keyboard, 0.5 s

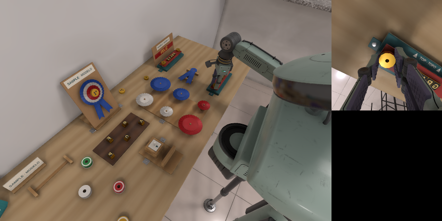R 302 669 732, 0 100 0, 2 0 100, 26. Base. Camera 1586, 3 78 63, 100 -4 0

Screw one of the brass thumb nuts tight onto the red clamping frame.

> s1 e16 z15
